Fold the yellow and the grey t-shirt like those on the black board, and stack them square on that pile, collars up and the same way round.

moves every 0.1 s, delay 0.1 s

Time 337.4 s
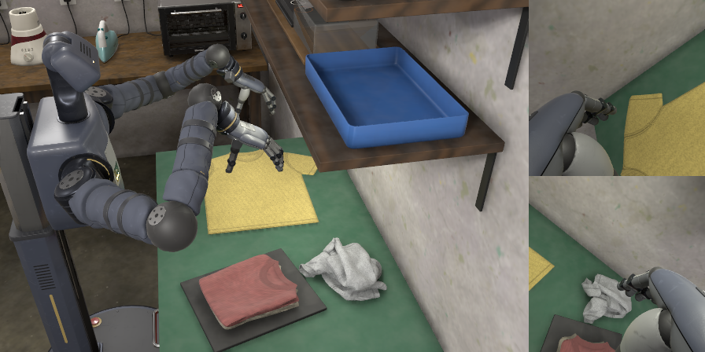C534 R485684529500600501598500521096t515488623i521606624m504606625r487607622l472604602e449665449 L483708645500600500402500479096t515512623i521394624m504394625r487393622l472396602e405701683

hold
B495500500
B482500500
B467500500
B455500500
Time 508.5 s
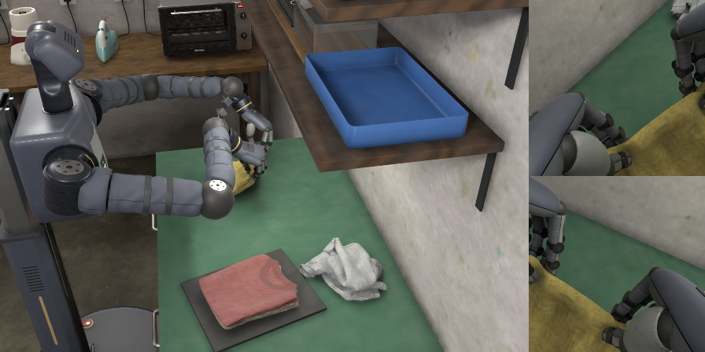C534 R481738607498597526600500507004t515535625i517554626m505553627r487547622l472549610e462697512 L485738637493597475404500528004t515466625i522447626m504446626r487452622l473451610e391702683

R490481501500499498500 L490481501500499498500
R490482501500499498500 L489482500500499498500
R491482500499499498500 L489481500499499497500
R491482499499498497500 L489482500499499497500
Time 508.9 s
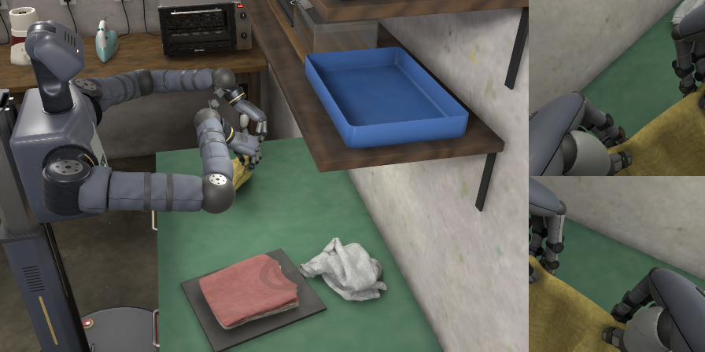C534 R477730608501597526600497508004t515535625i517554626m505553627r487547622l472549610e462693513 L481730637497597475404504526004t515466625i522447626m504446626r487452622l473451610e387699686

R492482498500498497500 L490482498500498498500
R493481497500498497500 L490482497500498498500
R493482496500497497500e502487497 L488482496500497497500
R492482495500496497500 L487482495500496497500
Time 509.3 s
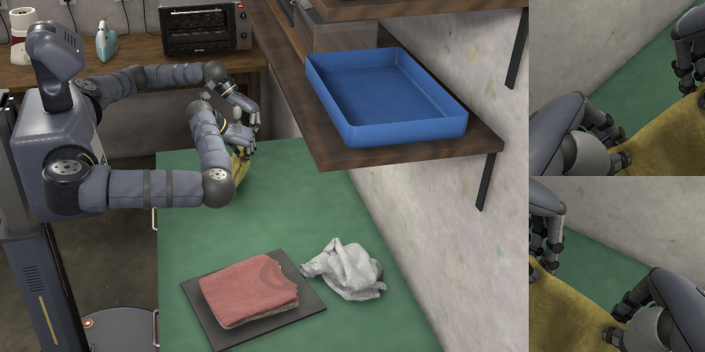C534 R474722607505597525599492512004t515535625i517554626m505554627r487547622l472549610e463689513 L476722636502597474403508523004t515465625i522447626m504446626r487452622l473451610e382696688

R492482495500496497500 L487482494499496497500
R493482494500496497500 L488482494499496497500
R494482493500495497500 L489483494500496497500
R495483493500495497500 L491483494500496497500
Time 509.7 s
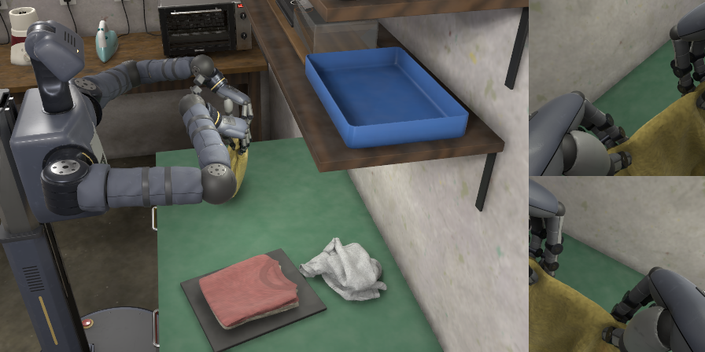C534 R471714604508596526598487518004t515535625i517554626m505554627r487547622l472549610e464684511 L471714634508596474402513517004t515465625i522447626m504446626r487452622l473451610e377693690

R497483493500495497500 L492482494500495497500
R499483493500496497500 L494482493500495497500
R500483493500496497500 L496483493500496497500
R501483492500495497500 L497484492500496497500e503493500
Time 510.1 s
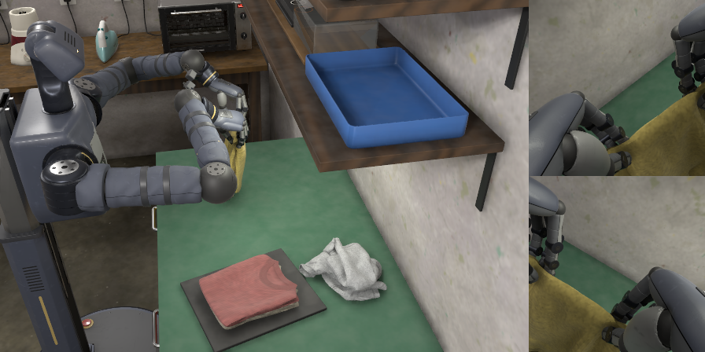C534 R470706601511596526595483525004t516536625i517555626m505554627r487547622l472549610e464681507 L468706631515596475402518510004t515465625i522447626m504446626r487452622l473451610e375691691

R502483490500495497500 L497483490500495497500
R504483488500496497500e500490483 L498483488501495497500
R504483487501495497500e499490482 L499483486501495497500
R505485488501495497500 L500485487501495498500
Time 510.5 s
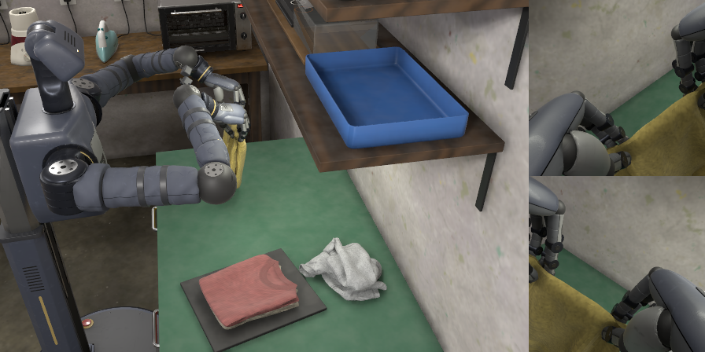C534 R471699597513595528592478532004t516536625i517555627m505554627r487547622l472549610e464677501 L467699627521595477403522503004t514465625i522447626m504446626r487452623l473451610e378688691

R506487489500496498500 L501487488500496498500
R505489491500497498500 L501490490500497498500
R503492494 L501493493
R501496496500499499500 L500496496500499499500
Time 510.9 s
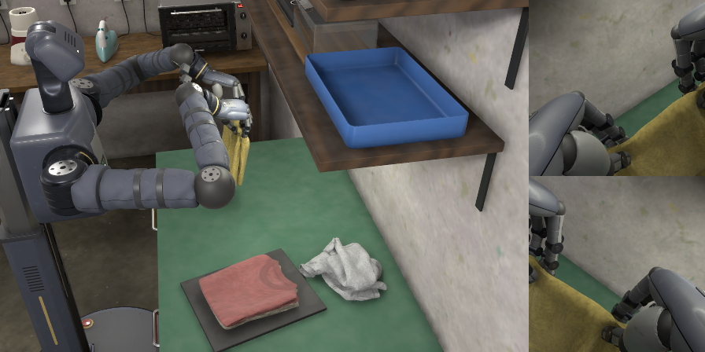C534 R474694593515595529590475537003t516536625i517555627m505553627r487547622l472549610e464674494 L468694622525594479403525498004t514465625i522447626m504446627r487452623l473451610e384688689

hold
R500500500
hold
hold
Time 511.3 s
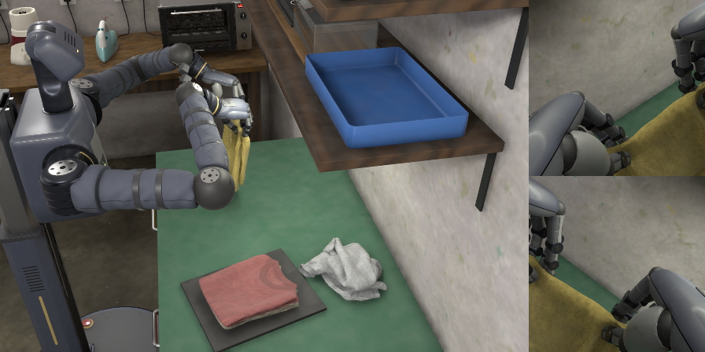C534 R474693592515594529589474537003t516536625i517555627m505553627r487547622l472549610e464674492 L468693621526594479403526497004t514465625i522447626m504446627r487452623l473451610e385687688

hold
hold
hold
R500500500
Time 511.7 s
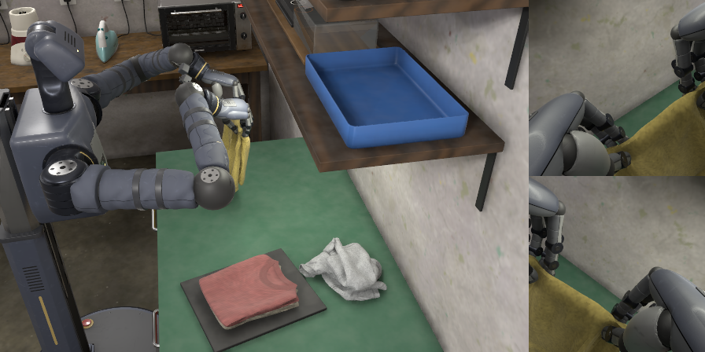C534 R474693592515595529589474537003t516536625i517555627m505553627r487547622l472549610e464674492 L468693621526594479403526497004t514465625i522447626m504446627r487452623l473451610e385688688

hold
hold
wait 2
B499500497
B496500487
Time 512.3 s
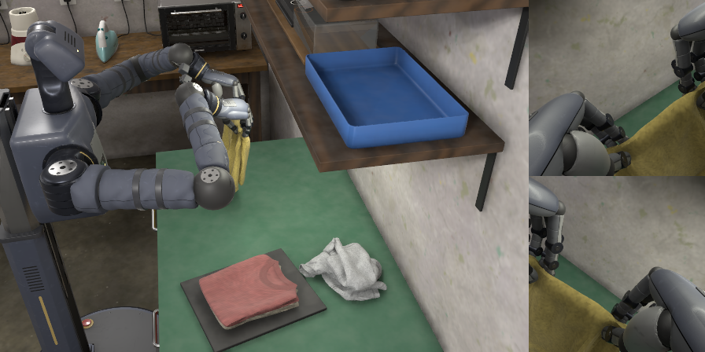C534 R474693592515595529589474537003t516536625i517555627m505553627r487547622l472549610e464674492 L468693621526594479403526497004t514465625i522447626m504446627r487452623l473451610e385688688

B491500471
R499499497 L499499497 B486501456
B482501444
R499499497 L499499497 B479501436
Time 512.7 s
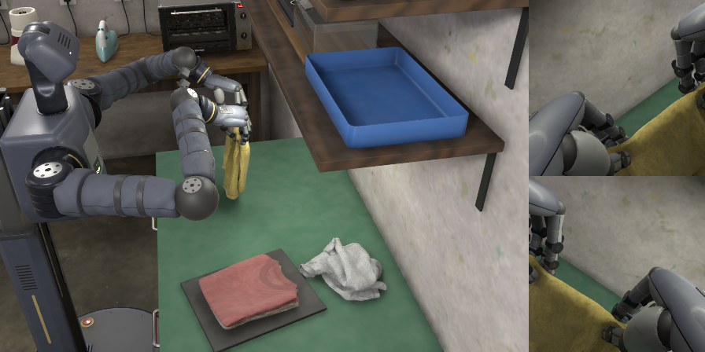C534 R473693579518595527593475528003t516536625i517555627m505554627r487547622l472549610e455674483 L470693608523594476404526507004t515465625i522447626m504446627r487452623l473451610e392688685

L500499499 B477501432
B477501431
Rm500489495 B479501434
B481501441
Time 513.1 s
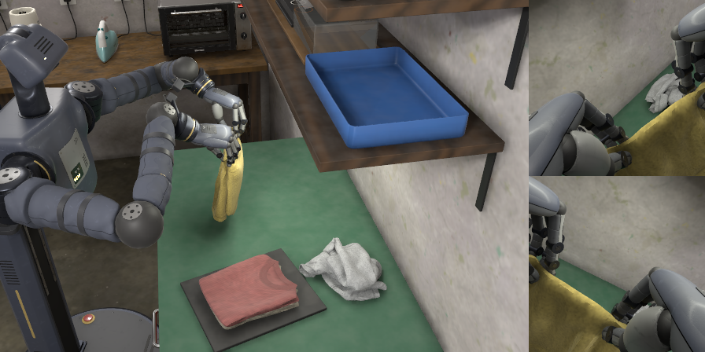C534 R466693552523594523596474508004t515536625i517555627m505554627r487547622l472549610e429674462 L469693582518594472407526526004t515465625i522446626m504446627r487452623l473451610e409688673

B484501452
L500500501 B488501466
L500500502 B494500482
R501500502
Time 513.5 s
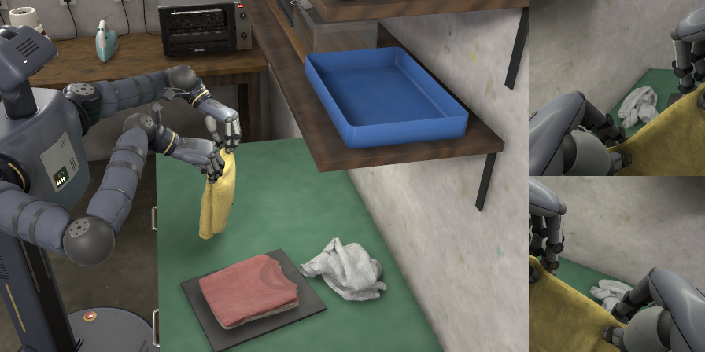C534 R458693536526594520597474495004t515536625i517555627m504554627r487547622l472549610e408674451 L465693564514594470412526539004t516465625i522446626m504446626r487452623l473451610e420688662

L502501502
hold
hold
L498499500
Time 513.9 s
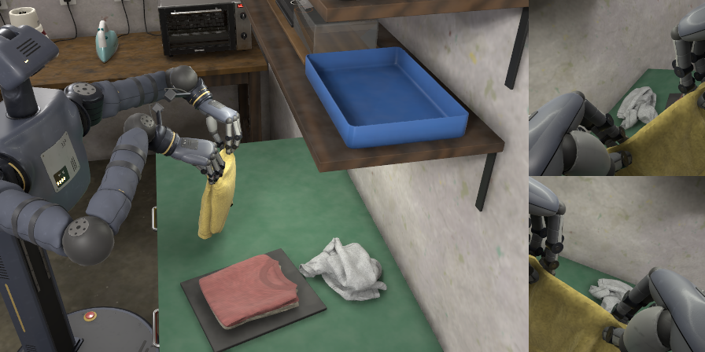C534 R459693536526595520597474495004t515536625i517555627m504554627r487547622l472549610e407674450 L466693565514594470412526539004t516465625i522446626m504446626r487452623l473451610e420688661

hold
hold
hold
hold
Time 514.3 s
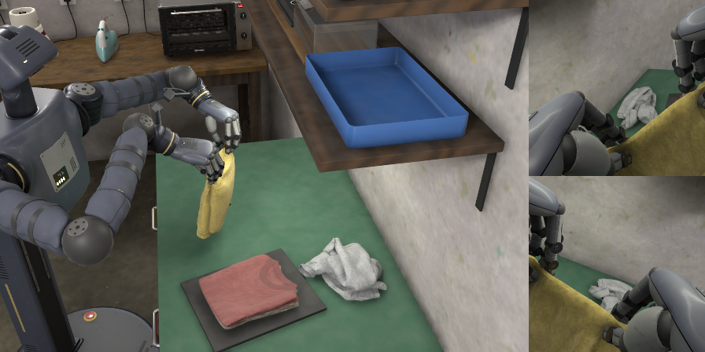C534 R459693536526595520597474495004t515536625i517555627m504554627r487547622l472549610e407674450 L466693565514594470412526539004t516465625i522446626m504446626r487452623l473451610e420688661

hold
hold
hold
hold
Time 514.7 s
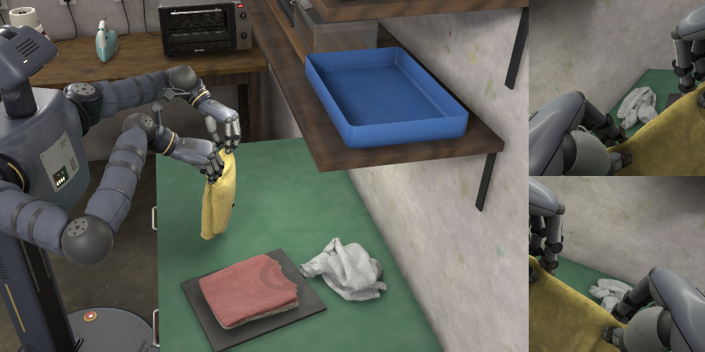C534 R459693536526594520597474495004t515536625i517555627m504554627r487547622l472549610e407674450 L466693565514594470412526539004t516465625i522446626m504446626r487452623l473451610e420688661

hold
hold
R503499497500499499500 L501499497500498499500
R507499493500497498500 L503499494500497498500
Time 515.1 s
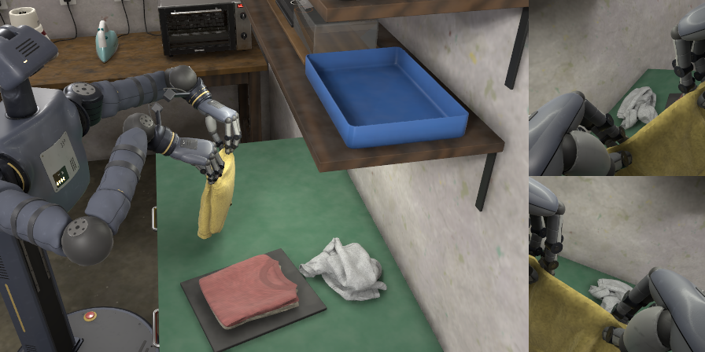C534 R459693536526594520597474496004t515536625i517555627m504554627r487547622l472549610e407674450 L466693565515594470411526538004t516465625i522446626m504446626r487452623l473451610e420688661

R511499489500495497500 L505499490499495497500
R514499487499494497500 L507498488499494497500
R515499486499493496500 L507498487500493496500
R516499487500493496500 L508499488500493496500
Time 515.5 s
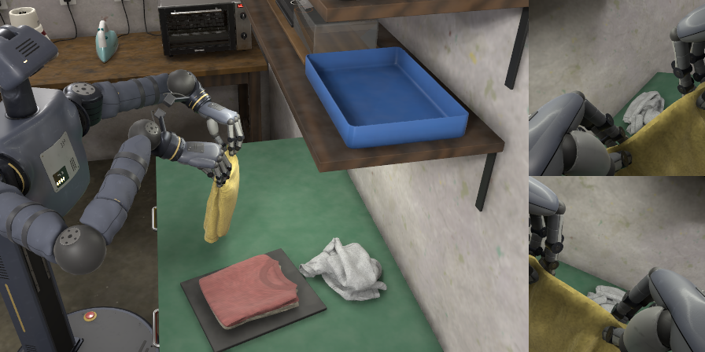C534 R464693532528594521595470504004t515536625i517555627m504554627r487547622l472549610e404676446 L469692561521593471410530531004t516465625i522446627m504446627r487452623l473451610e424688657

R516499487500493496500 L508499487500493496500
R515498487500493496500 L508499487500493496500
R516499487500494496500 L508499487500493496500
R516500487500494496500 L509500488500493496500
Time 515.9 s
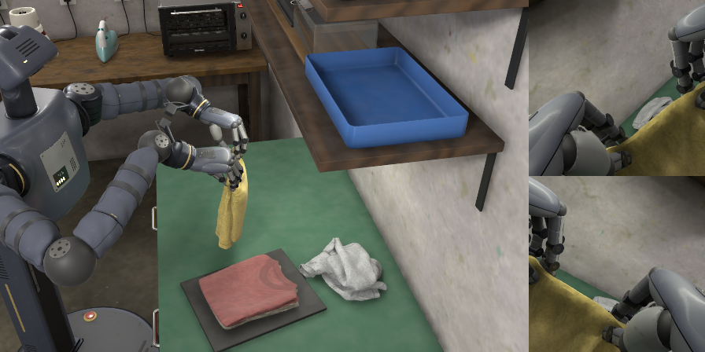C534 R471692526531592524593465514003t516536625i517555627m504554627r487547622l472549610e400679441 L473692555530592473409536521004t515465625i522446627m504446627r487452623l473451610e430689649

R516500488500494496500 L509500488500494496500
R516499488500494496500e493501492 L509500488500494496500
R516500488501494496500 L509500488500493496500m501511495e509499482
R516500488501494496500 L509499487500493496500
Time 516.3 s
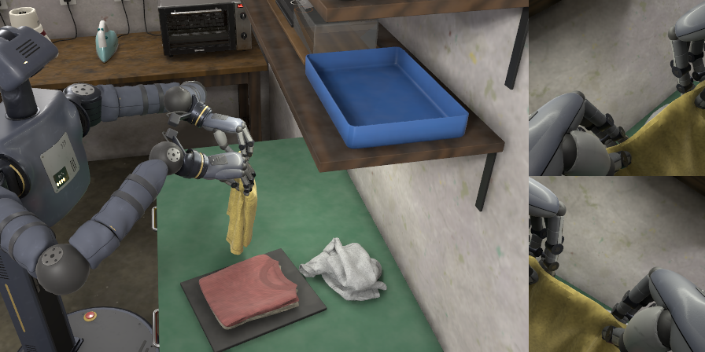C534 R479692521534590527589459522003t516536625i517555627m504554627r487547622l472549610e397681438 L477692550537590477410541512004t515464625i522446627m504446627r487452623l473451610e435690641

R516500488500494496500 L509499487500494496500
R516501488500494496500 L509501488501494496500i498519492
R517499489501494496500 L511500488501494496500
R517500489501494496500 L510501488500494497500
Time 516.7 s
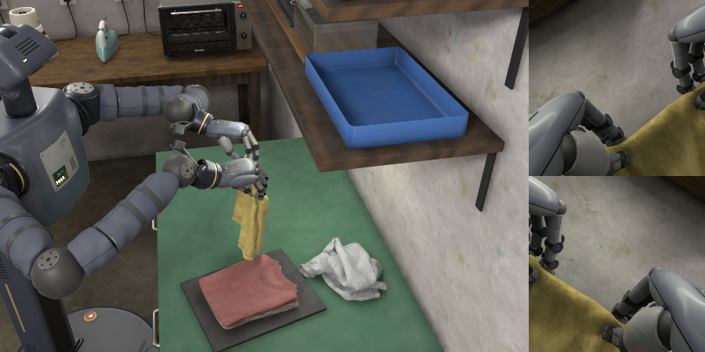C534 R486692516537588531584454530003t516536625i517555627m504554627r487547622l472549610e395681436 L482692545545588481411546504003t514464625i517446626m504446627r487452623l473451610e438690632

R517500489501494496500 L510501488500494497500
R516501489501495497500 L510501488501494496500
R516501489501495497500 L511501488501495496500
R517502490501494496500 L511502488501495496500
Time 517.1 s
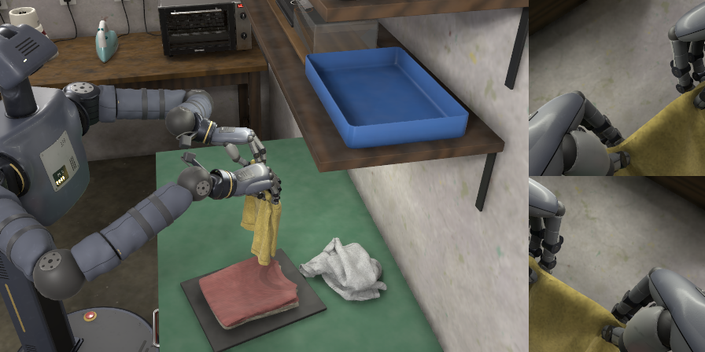C534 R494692511538585536578450537003t517537625i517555627m504553627r487547622l472549610e396683437 L487692540550585486414550497003t513464625i516446626m504446627r487452623l473451610e441690624

R518502490501494496500 L512502489501494496500
R517503490501495496500 L512502488501494497500
R517503490501495496500 L512502488501495497500
R518503490501495496500 L511503488501495496500e503496483
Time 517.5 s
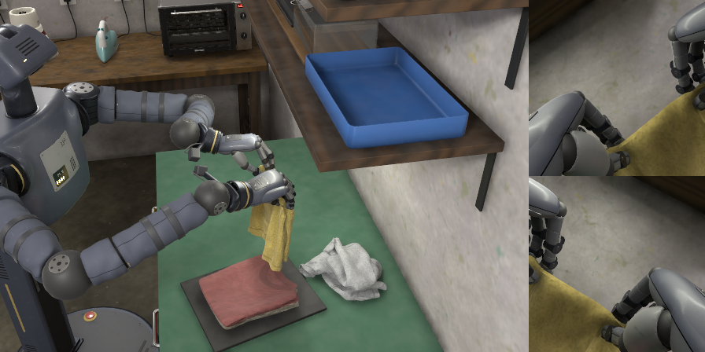C534 R502693507540582540572445542003t517537625i517555627m504553627r487547622l472549610e398686439 L493693535555583492417555490003t513464625i516446626m504446627r487452623l473451610e443690615

R518503490501495497500t501528488 L512504489501495496500
R518503490501495497500 L513503489501495497500
R518503490501495496500 L513503489501495497500
R517504491501495496500 L512504489501495496500
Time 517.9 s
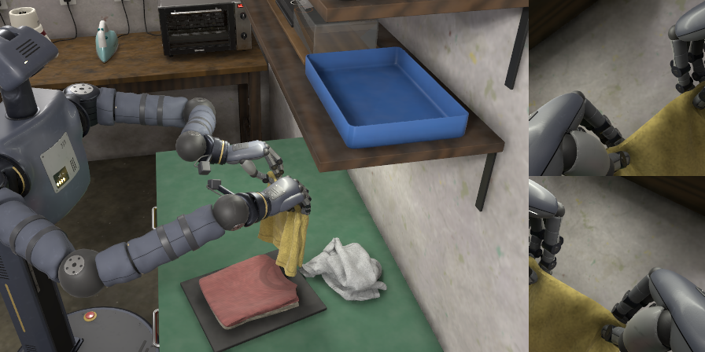C534 R510695503540580545566441546003t517537625i517556627m504553627r487547622l472549610e403691446 L499695530560580498421559485003t513464625i516446626m504446627r487452623l473451610e444689607

R516504492501496497500 L511504490501496497500
R514504494500497497500 L510503491501496497500
R510502495500498498500 L508502494501497498500
R507501496501498499500 L505501496
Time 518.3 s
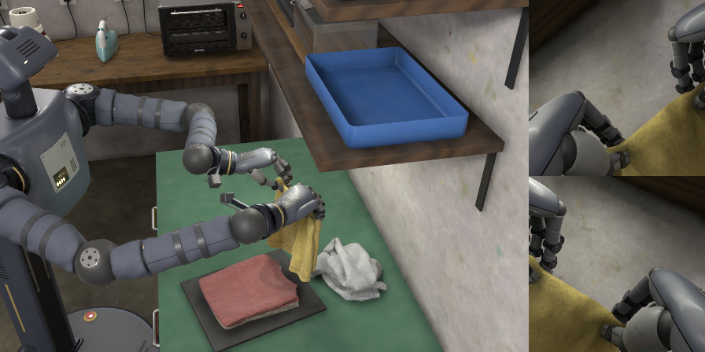C534 R517696500541577549560437550003t517537625i517556627m504553627r487547622l472549610e408692455 L504696526563577503424563482003t513464624i516446626m504446627r487452623l473451610e444689600

R503500498500499499500 L502500498500499499500
L500500499
hold
hold
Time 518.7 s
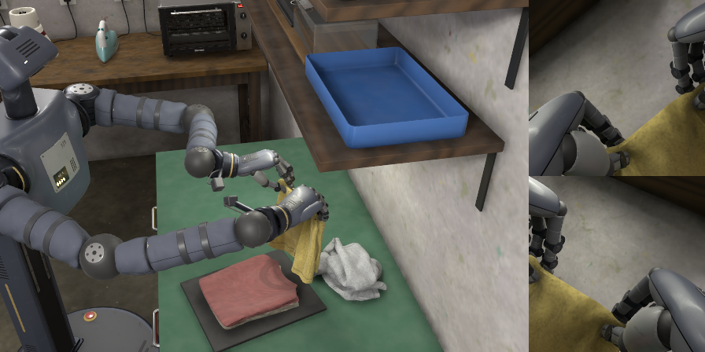C534 R518697499541577549559437550003t518537625i517556627m504553627r487547622l472549610e410691458 L505696525564577504425564481003t513464624i516446626m504446627r487452623l473451610e444689597

hold
hold
hold
hold
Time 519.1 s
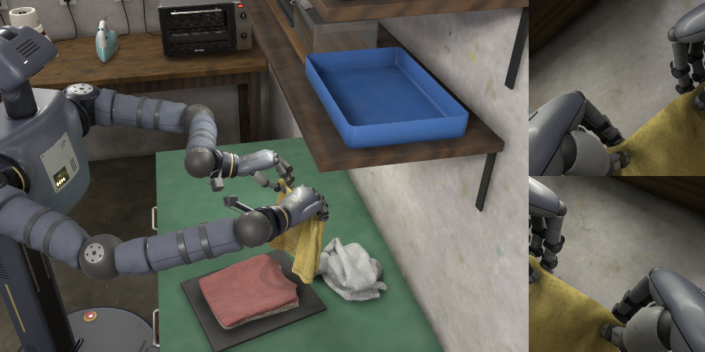C534 R518697499541577549559437550003t518537625i517556627m504553627r487547622l472549610e409691458 L505697525564577504425564481003t513464624i516446626m504446627r487452623l473451610e444689597

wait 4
R501504501 L501504501
R502509501 L502509502
R503513502 L503513502
R503515502 L502515502
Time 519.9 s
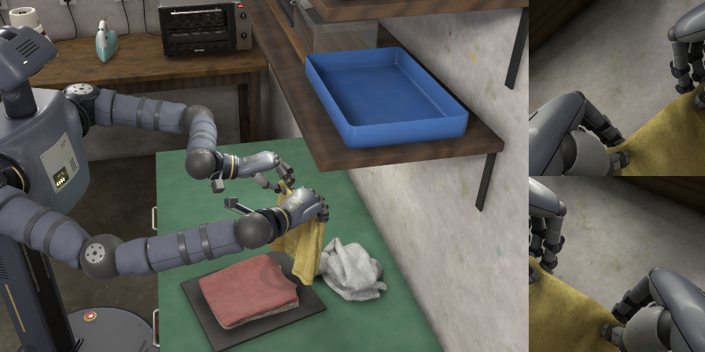C534 R519698499541577549559437550003t518537625i517556627m504553627r487547622l472549610e410692458 L505698525564577504425564481003t513464624i516446626m504446627r487452623l473451610e443691598

R502514501 L501514501e499504503
R500511500 L500511500
R497507499 L497507499
R494505497 L494505497
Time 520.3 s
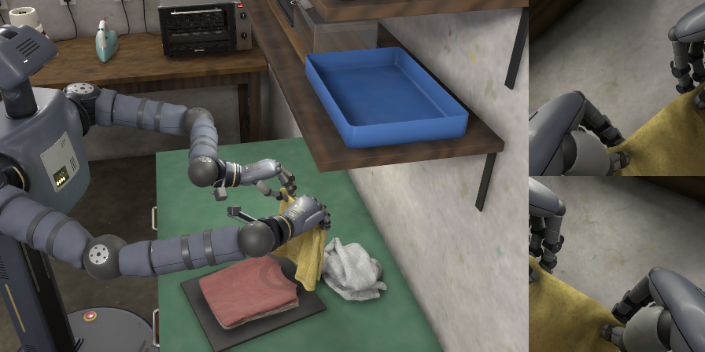C534 R520704500541577549559437550003t518537625i517556627m504553627r487547622l472549610e410694460 L506704526564577504425564481003t513464624i516446626m504446627r487452623l473451610e443693599

R490502494 L489502495
R486502493e487507480 L485502493
R484502492 L484502492
R485503492 L485503492
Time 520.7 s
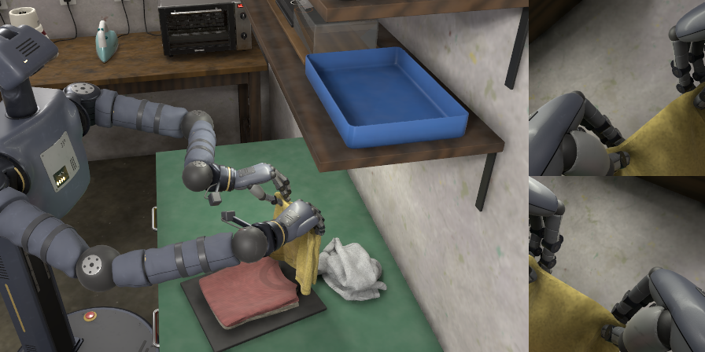C534 R516706498541577549559437550003t518537625i517556627m504553627r487547622l472549610e406698454 L502706524564577504425564481003t513464624i516446626m504446627r487452623l473451610e443694597

R486504494 L487504494
R487505495 L488505495
R488504494 L488505494
R488505493 L487505494
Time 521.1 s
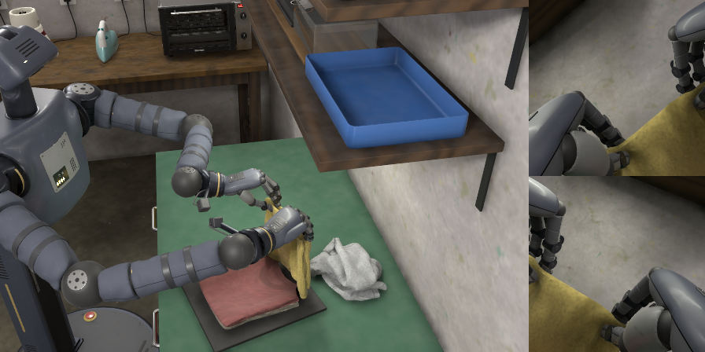C534 R509708495541577549559437550003t518537625i517556627m504553627r487547622l472549610e401701447 L496708521564577504425564481003t513464624i516446626m504446627r487452623l473451610e442696594

R488506494 L488506494e499501495
R488507494 L488506494
R489507495 L489506495
R489507495 L489507495
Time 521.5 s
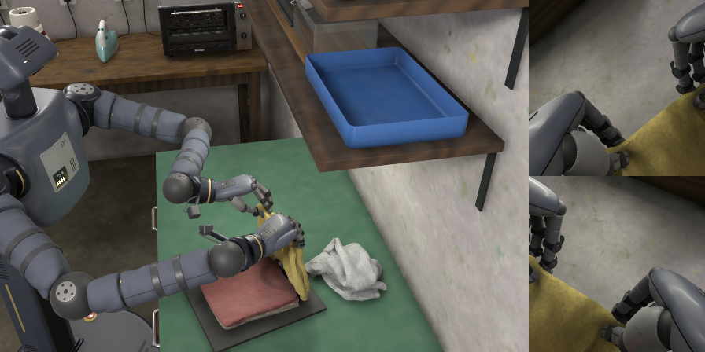C534 R504711492541577549559437550003t518537625i517556627m504553627r487547622l472549610e396704443 L491710518564577504425564481003t513464624i516446626m504446627r487452623l473451610e441697592

R489507495 L489508495
R489507494 L489508495
R489509494 L489508495
R490509495 L489509495
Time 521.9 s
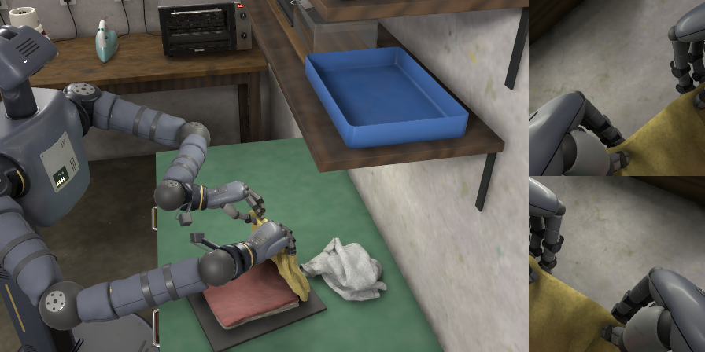C534 R499714489541577549559437550003t518537625i517556627m504553627r487547622l472549610e391707439 L486714516564577504425564481003t513464624i516446626m504446627r487452623l473451610e440700589

R490509496 L490509495
R490508495 L490509495
R489509495 L490509495
R490509495 L490509495
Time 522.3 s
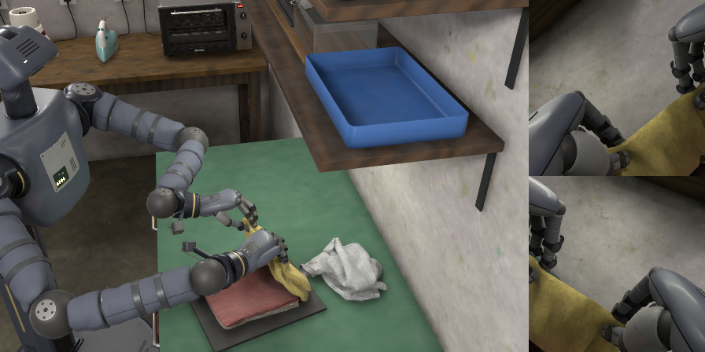C534 R495718487541577549559437550003t518537625i517556627m504553627r487547622l472549610e387710436 L481718513564577504425564481003t513464624i516446626m504446627r487452623l473451610e439702587

R490509495 L490509495
R490509495 L490509495
R490510495e489503494 L490510496e498503495
R490509495 L489510496
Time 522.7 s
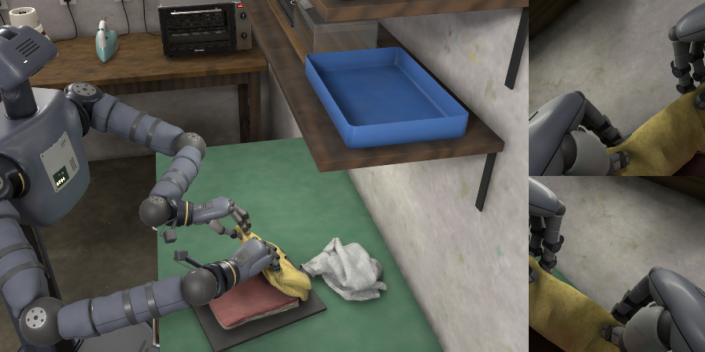C534 R490722485541577549559437550003t518537625i517556627m504553627r487547622l472549610e382713434 L477722511564577504425564481003t513464624i516446626m504446627r487452623l473451610e437705584

R490510496 L490509495
R490509496 L490509495
R490510495 L491510496
R491509495 L490510496
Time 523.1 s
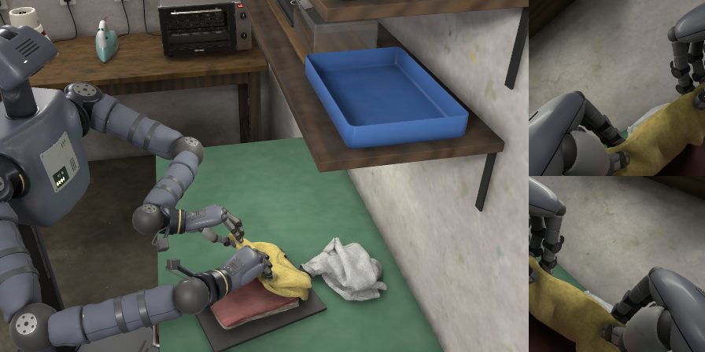C534 R486726483541577549559437550003t518537625i517556627m504553627r487547622l472549610e377714432 L473726509564577504425564481003t513464624i516446626m504446627r487452623l473451610e436707581

R492509496 L491509496
R493508497 L493507496
R494506498 L495506498
R496503498 L496504499
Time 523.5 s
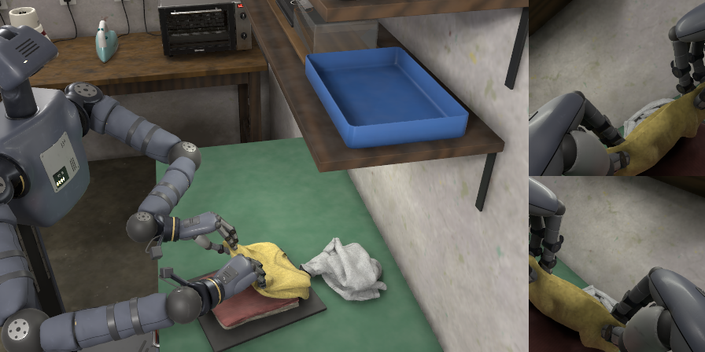C534 R483731481541577549559437550003t518537625i517556627m504553627r487547622l472549610e373716431 L469730507564577504425564481003t513464624i516446626m504446627r487452623l473451610e434710579

L498502499
hold
hold
hold
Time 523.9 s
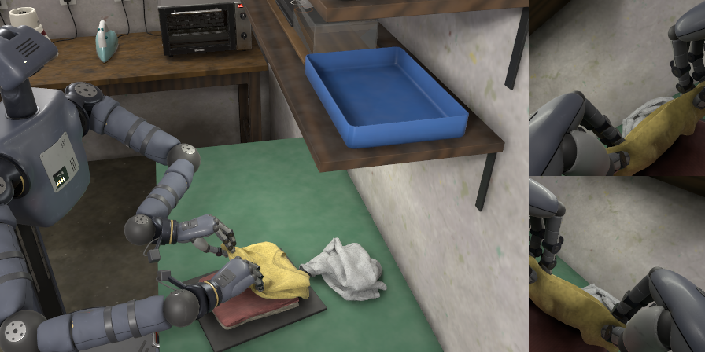C534 R482731480541577549559437550003t518537625i517556627m504553627r487547622l472549610e372717430 L468732506564577504425564481003t513464624i516446626m504446627r487452623l473451610e434711579

hold
hold
R500500500
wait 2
R499501500 L498500500
R497502499 L497502499
R495503498 L495503498500500501500
R494503497500500501500 L494504498
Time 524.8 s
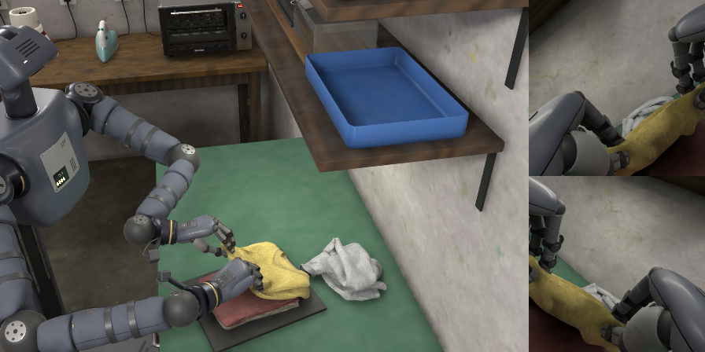C534 R481732480541577549559437550003t518537625i517556627m504553627r487547622l472549610e372717430 L468732506564577504425564481003t513464624i516446626m504446627r487452623l473451610e433711578

R494504497 L494504497
R493505497 L494505497499500501500e494510497
R493506497 L493505497e492514498
R494505497499500501500 L493506497e492512498
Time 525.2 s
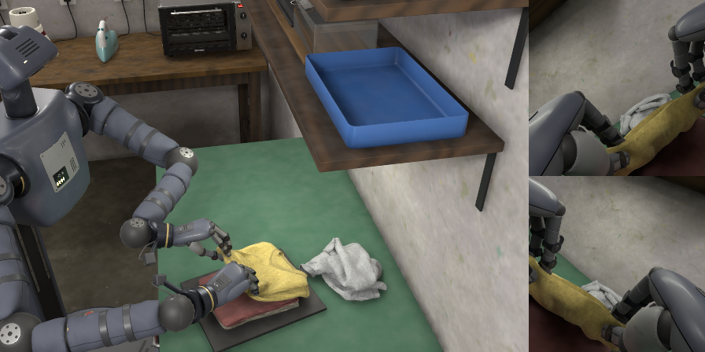C534 R478734479540577549560437550003t518537625i517556627m504553627r487547622l472549610e369718429 L465734505563578504424562480003t513464624i516446626m504446627r487452623l473451610e432713577

R494505497 L494505497e493509497
R494505497500500501500 L494505497499500501500e494509497
R494506497500500501500 L494506497e494509498
R494505497 L494505497e494507497
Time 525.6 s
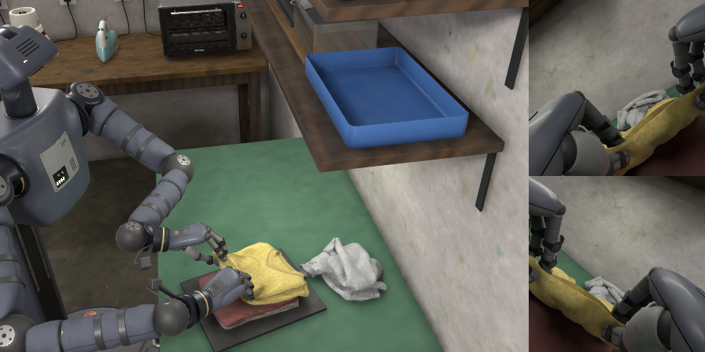C534 R476737477539578549560438551003t518537625i517556627m504553627r487547622l472549610e367718428 L462736503562578503424561480003t513464625i516446626m504446627r487452623l473451610e429718576

R494505497 L494506498e495506497
R494506498500500501500 L494506498500500501500e495506497
R494506498 L494506497
R495506497499500501500 L494506497499500501500
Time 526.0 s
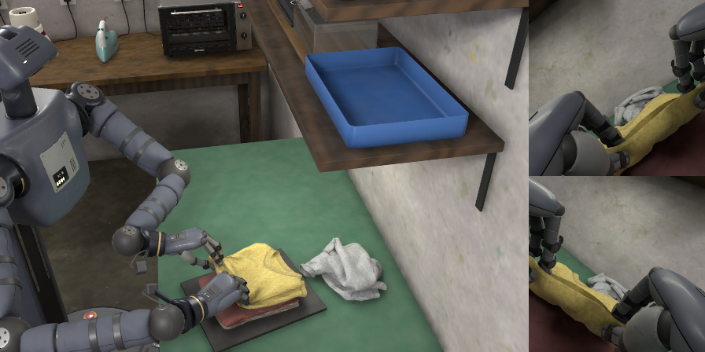C534 R473739476538579549561439551003t518537625i517556627m504553627r487547622l472549610e364719427 L460739502561579503423561480003t513464625i516446626m504446627r487452623l473451610e426721575

R495506497499500501500 L494506498
R494506498 L495506498
R494506498500500501500 L495506498500500501500
R495507497 L495507497
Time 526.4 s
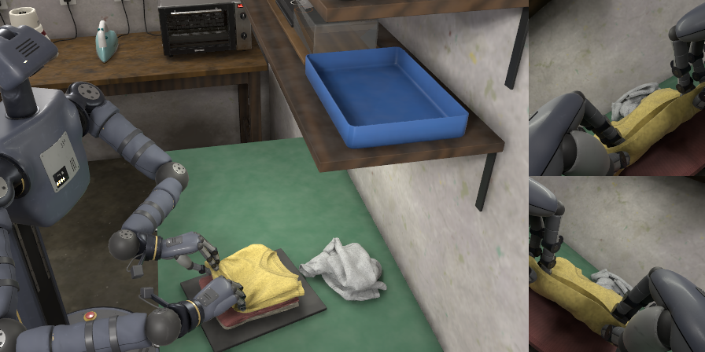C534 R471742475537580548562440551003t518537625i517556627m504553627r487547622l472549610e362719427 L457742501561580502422560480003t513464625i516446626m504446627r487452623l473451610e425723574

R496506498499500501500 L495506498499500501500
R496506498 L496505498
R496504499 L497504499
R497503499 L497504499
